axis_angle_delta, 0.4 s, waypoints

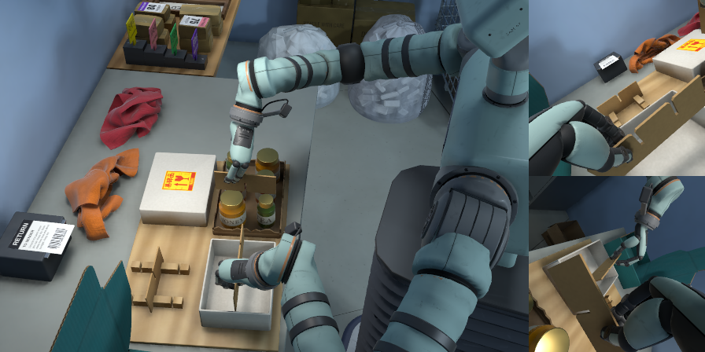R 480 74 180, 30 8 -95, -27 96 0, 0, tips 13 32 104, 17 44 105, 3 44 105. L 400 260 108, 10 -27 -96, -97 -25 -3, 0, tips 13 -34 105, 18 -46 105, 4 -45 106. Base. Camera 128 831 1037, 25 -65 -72, -94 -35 -1

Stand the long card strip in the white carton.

right position: -0.1 0.6 -0.2; rotation: -0.42 0.91 0.02 0.5; thumb: 0.0 0.9 -0.3; index: 0.0 -0.6 -0.2; middle: 0.0 -0.2 -0.1
left position: 0.0 -0.1 -2.1; rotation: 0.96 0.27 0.00 5.2; thumb: 0.1 -1.0 -0.4; index: -0.1 0.6 -0.2; middle: 0.0 0.4 -0.2
base: 0.0 0.0 0.0
